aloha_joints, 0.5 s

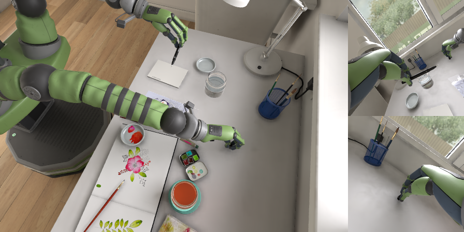R joints -20 79 -38 36 48 12 -32, 996 -51 33, 43 8 -90, 88 17 44, 4, tips 17 35 146, 24 54 144, 7 53 146. L joints -27 20 -21 118 23 -30 -33, 721 202 188, 57 4 -82, -82 3 -57, 7, tips 16 -34 147, 23 -55 145, 7 -55 144. Torso joints 298. Camera 900 -380 741, -15 46 -87, 95 32 1
[-0.467, 0.348, -0.362, 2.066, 0.408, -0.532, -0.581, 0.06, 0.016, -0.034, 0.147, 0.023, -0.055, 0.145, 0.007, -0.055, 0.144, -0.354, 1.379, -0.662, 0.623, 0.831, 0.203, -0.557, 0.03, 0.017, 0.035, 0.146, 0.024, 0.054, 0.144, 0.007, 0.053, 0.146, 0.298]

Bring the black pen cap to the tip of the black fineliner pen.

[-0.467, 0.347, -0.362, 2.066, 0.408, -0.532, -0.581, 0.00, 0.017, -0.039, 0.147, 0.023, -0.053, 0.144, 0.006, -0.053, 0.143, -0.367, 1.351, -0.678, 0.633, 0.828, 0.236, -0.532, 0.00, 0.018, 0.046, 0.145, 0.023, 0.047, 0.142, 0.007, 0.049, 0.144, 0.298]
